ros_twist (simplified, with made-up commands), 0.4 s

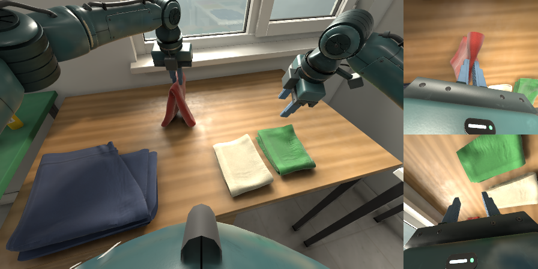R 511 -232 939, 35 6 -94, -94 10 -34, 50. L 654 80 933, 24 -3 -97, -6 -100 2, 10. Base. Head 0 46. Camera 110 0 1230, 70 0 -72, 0 -100 0

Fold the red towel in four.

right_twist: {linear: {x: 0.000, y: 0.000, z: 0.000}, angular: {x: 0.00, y: 0.00, z: 0.00}}
right_gripper: {position: 0.050}
left_twist: {linear: {x: -0.037, y: -0.003, z: 0.049}, angular: {x: 0.00, y: 0.02, z: 0.50}}
left_gripper: {position: 0.006}
cmd_vel: {linear: {x: 0.000, y: 0.000}, angular: {z: 0.000}}
head: {pan: 0.00, tilt: 0.00}
